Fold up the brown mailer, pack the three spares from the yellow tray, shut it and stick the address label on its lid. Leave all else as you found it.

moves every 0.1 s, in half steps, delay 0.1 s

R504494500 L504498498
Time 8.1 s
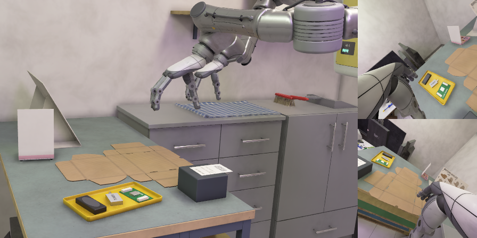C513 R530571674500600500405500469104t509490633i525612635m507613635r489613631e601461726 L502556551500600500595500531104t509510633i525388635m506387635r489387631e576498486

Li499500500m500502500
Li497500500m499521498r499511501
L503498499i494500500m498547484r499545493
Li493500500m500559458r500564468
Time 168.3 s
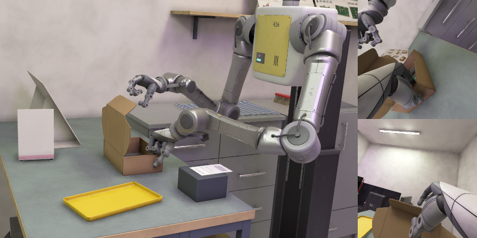C513 R464570641468563430436431467020t516525622i517576624m507547580r489543571e553594738 L485620611462592493553516417000t517460634i517439635m507451568r489453560e595580557

R462480573523484481500 L499490502
R465480572523484481500 L504466498t500500499i500499500
R466480571525484482500e406406600 L510428487
R467480569526482481500e412396589 L518404471509492505500t499504500i499495500m500500501
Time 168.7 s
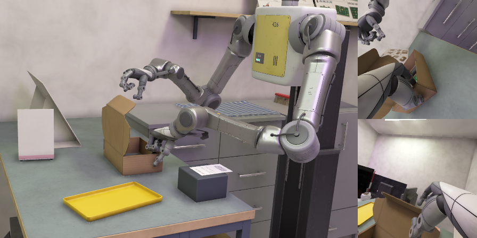C513 R457568654483576437432445452020t516525622i517576623m507547580r489543572e537583756 L485617612462592493553516417002t516462634i517438635m507451568r489453560e594579556

R465480568526484481500 L526400453523480509500t499509500i499490499m500499504r500502505
R464480570525484482500 L536406438532470513500i499491500m500502507r500503507
R465480568525484482500 L541408425536464515500t499506500m499502509r500503507e590514494
R474484554519486484500 L535428435528472512500m499501505r500501506e574512501
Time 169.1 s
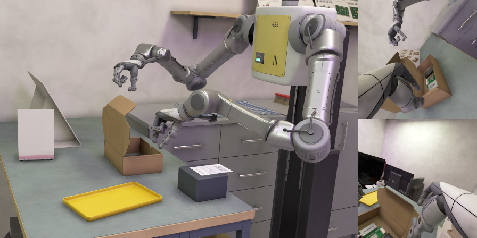C513 R450565669500587451433464435020t516525622i517576623m507547580r489543572e521561773 L489597603458591500562529427012t515469634i517429635m507451571r489455565e603577550

R488490528 L519464465515486507500m500499504e538506502
Lm500500502r500500503e511502502
L501500498500498500500m500500502
Lm500500502
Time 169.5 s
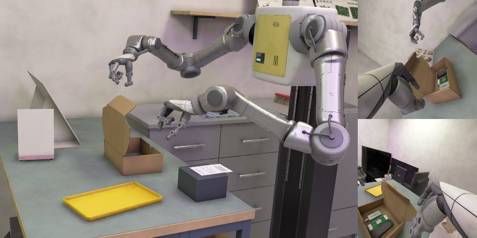C513 R447563677510590459435474429020t516525622i517576623m507547580r489543572e516551778 L493588595452588506568541440015t515472634i516427635m507452578r489456570e613579550

Lm500500502
hold
hold
R504496498
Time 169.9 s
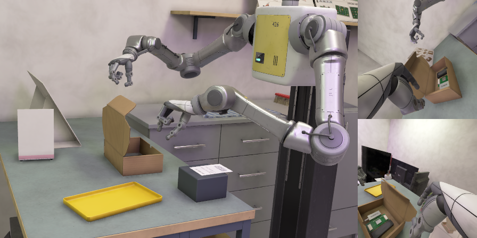C513 R447563677510591459435474429020t516525622i517576623m507547580r489543572e516551778 L494588595452588506569541440015t515472634i516427635m507453580r489457571e613579550

hold
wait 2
Lt500501501i500498501m500500501
Lt498509502i500488502m499499512r500501505
Lt496522502i502478502m498490534r499498528
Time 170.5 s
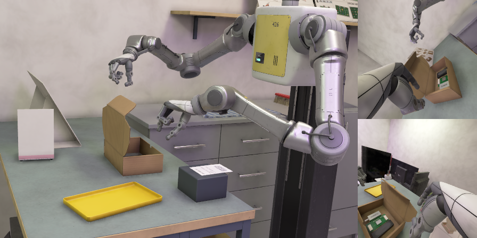C513 R447563677510591459435474429020t516525622i517576623m507547580r489543572e515551778 L494588595452588506569541440017t515472634i516426636m507453581r489457571e613579550

Lt495531500i505468499m497462550r498477552
Lt496528498i507473498m498440542r497438553
Lt497519497i507482497m501445521r499438532
Lm503471505r501453508
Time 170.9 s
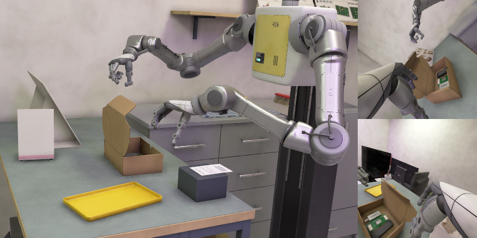C513 R447563677510591459435474429020t516525622i517576623m507547580r489543572e515551778 L493588595452588506569541440096t509507634i523390635m504399636r487407633e613579550

Lm502488499
Lr501492499
Rt500499501i500501502m499500501
Rt498494506i500509508m499501512r500499505
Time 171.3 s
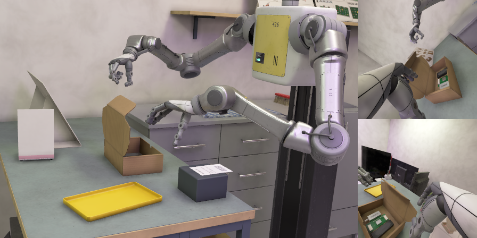C513 R447563677510591459435474429020t516525622i517576624m507547580r489543572e515551778 L494588595452588506569541440104t509510633i525387635m506388635r488388632e613579550

Rt496482512i502523512m498511534r500501526
Rt494471510i505530509m499541550r499529553
Rt495473505i506522504m500562542r498559554
Ri506510500m501555521r498567532
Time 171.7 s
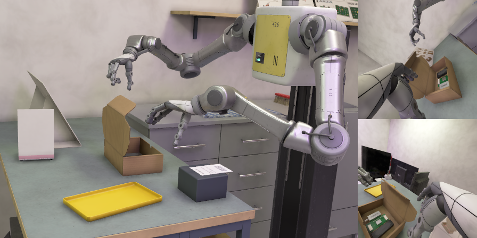C513 R447563677510591459435474429067t511503635i520604636m505569625r488554613e515551778 L494588595452588506569541440104t509510633i525387635m506387635r488387632e613579550

Rt499492499i503505499m501526503r501539508
Rt500496499m501510499r502517498
Rr502507499
R501504498502490508500t501504500i500496500m500497500r501500499 L499500497495506504500t501493501i500506501m500504500r500503500
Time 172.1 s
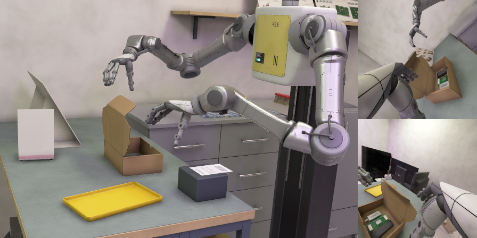C513 R447563676510591459435474429104t509490633i525612635m506611635r488609632e515551778 L494588595452588506569541440104t509510633i525387635m506387635r488387632e613579550

R497514498503472523500t501509501i500492501m500491500r500493500 L494502491487518506500t502490501i500509501m500507500r500506500
R494520499504460533500t502512500i500489500m500488500r500489500 L488504488482528510500t502488501i500511500m500510500r500509500
R491524499501456536500t502511500i500490500m500489500r500489500 L488504485480532509500t502489500i500511500m500511500r500510500
R489524498501454536500t502511500i500490500m500489500r500490500 L489504487480532509500t502489500i500510500m500511500r500511500
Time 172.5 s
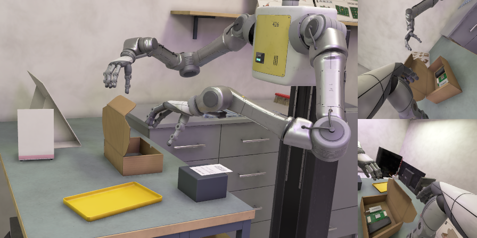C513 R446567676502592462456467417085t510500634i524602636m506602635r489602632e515549778 L491589594449586504557538427086t510499634i525398636m506395635r488395632e611573544

R491524499503454537500t502510500i500490500m500489500r500489500 L491502485480530509500t502489500i500511500m500511500r500511500
R493522500503456537500t502511500i500489500m500489500r500489500 L491504485479530511500t502489500i500511500m500511500r500511500
R493522500503456537500t502511500i500489500m500489500r500489500 L488504485479532511500t502489500i500511500m500511500r500511500
R491524499504454535500t502510500i500489500m500494500r500490500 L488504485480532509500t501491500i500510500m500511500r500511500
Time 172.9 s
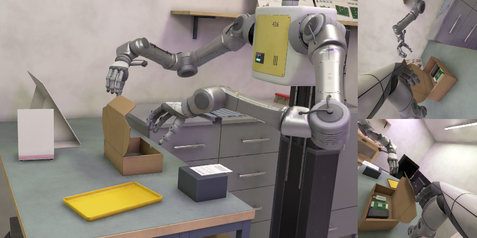C513 R442573676488592462500462408055t513515634i524587636m506586635r489587632e511550774 L488590590442582503534527410055t513484634i525414636m506411635r488411632e604557530

R489526498504454535500t500503500i500495500m500495500r500495500 L488502485480530509500t500498500i500505500m500505500r500505500
R490526501503454537500t500502500i500496500m500496500r500496500 L489502484480530509500t500498500i500504500m500505500r500505500
R492524502503454537500t500499500m501500500 L489502487480530509500t500501500m501500500r500503500
R492524502504456535500t500505499i500495499m500499499 L489502487480530509500t500493499i499505499m500502500
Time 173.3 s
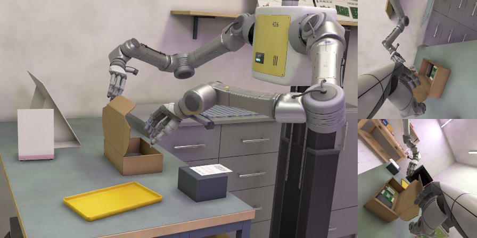C513 R440578676479589459535467412045t513519634i524581636m506581635r489581632e509551770 L485591588438578505514517402045t514480634i525420636m506418635r488417632e598548526

R490524501504456535500t500500501i500499500m500499500 L489504487480530509500t500499500i499500500m500502500
R489526498503454537500t500501500i500499500m499500500 L488504485479532508500t500496500i500502500m500502500
R488526500503454537500t500507499i500497499m500498500 L488504485479532508500t500501500i500498500
R489526503504456535500t500501500i500501500m500499500 L488502485480530509500t500501500
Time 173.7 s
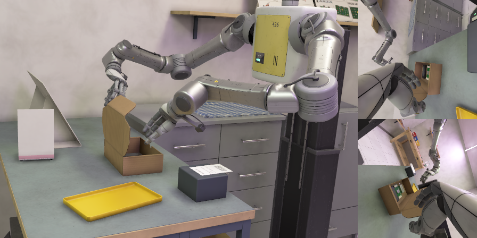C513 R437583676471583452568483429043t514521634i524579635m506581635r489580632e505551764 L482592585434575507491502400040t514477634i525422635m507420635r488419632e592541524

R489524503504456535500 L489502487480530509500i500498500
R490524501503456537500 L489502487480530509500
R490524501503456537500 L488502485479530508500
R490526501506456536500 L488504485478530510500
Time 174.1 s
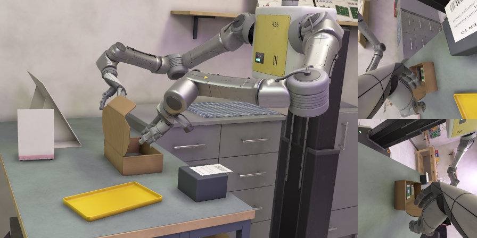C513 R434589676467575443589505455041t514522634i524580635m506580635r489580632e501550759 L479593582431571512470487405042t514478634i525420635m507420635r488419632e586538524

R487526502506456536500 L488504485478530510500
R490518501504464528500 L490502489484524507500
R497508501502482515500
L501498498497502501500
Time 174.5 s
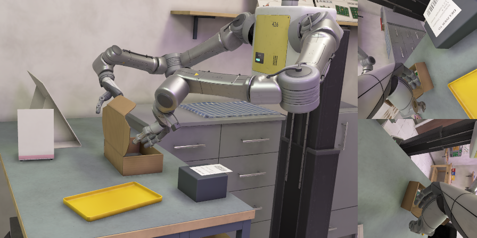C513 R431593676468569436595527481042t514522634i524580635m506580635r489580632e498550755 L476593580430569517454473415042t514478634i525420635m507420635r488419632e581536526

hold
hold
hold
hold
R500498500
